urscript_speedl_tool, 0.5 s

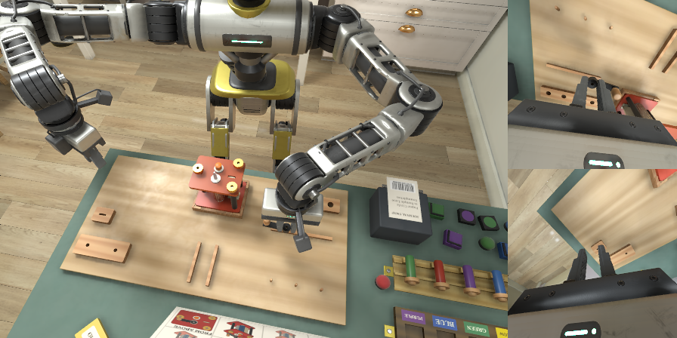R -357 558 381, 0 100 -1, 83 0 -55, 22. L 71 621 247, -1 100 -1, -99 -1 13, 18. Base. Camera 742, 0 84 54, 100 0 0

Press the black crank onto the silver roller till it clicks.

speedl(in_tool([0.000, 0.000, 0.000, 0.00, 0.00, 0.00]), a=5) # right
rq_move(204) # right
speedl(in_tool([-0.081, 0.156, -0.141, 0.00, 0.00, -0.04]), a=5) # left
rq_move(238) # left
set_base([0.000, 0.000, 0.000])
